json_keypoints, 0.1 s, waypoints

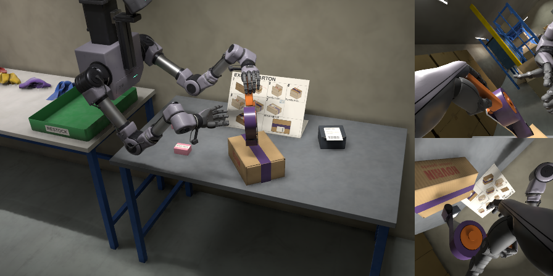R 650 -91 1076, 91 42 1, -39 84 -37, 96, tips 15 -32 111, 28 124 112, 5 125 112, -18 125 109, -44 119 89. L 691 33 1162, 31 -61 -73, -29 67 -68, 17, tips 14 -29 124, 22 -60 125, 5 -61 125, -12 -56 122, -30 -58 109. Base. Camera 1333 -1596 2043, -39 75 -54, 90 43 -7
{"right": {"points": [541.2, -141.5, 1075.0, 672.7, -139.9, 1097.2, 627.5, -42.1, 1054.1], "thumb": [14.7, -31.7, 111.2], "index": [28.1, 124.3, 111.8], "middle": [5.0, 125.2, 112.3], "ring": [-18.1, 125.2, 108.7], "little": [-43.6, 119.1, 89.0]}, "left": {"points": [653.5, 105.7, 1249.5, 685.3, 44.7, 1149.4, 696.1, 20.3, 1174.4], "thumb": [14.4, -28.7, 124.5], "index": [21.6, -59.6, 124.8], "middle": [5.0, -61.0, 124.6], "ring": [-11.6, -56.0, 121.7], "little": [-30.3, -57.7, 109.2]}, "base": [0.0, 0.0, 0.000]}

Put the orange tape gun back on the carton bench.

{"right": {"points": [568.4, -128.9, 1075.7, 699.9, -126.9, 1097.2, 654.4, -29.3, 1054.0], "thumb": [14.8, -31.9, 111.1], "index": [28.3, 123.3, 111.9], "middle": [5.0, 125.1, 112.1], "ring": [-18.1, 125.5, 108.8], "little": [-43.8, 119.2, 88.8]}, "left": {"points": [654.3, 107.4, 1249.4, 688.7, 40.7, 1155.2, 695.0, 26.4, 1170.0], "thumb": [20.9, -65.7, 108.5], "index": [20.5, -41.8, 116.3], "middle": [5.0, -51.2, 120.3], "ring": [-11.7, -55.9, 121.7], "little": [-30.5, -57.6, 109.2]}}
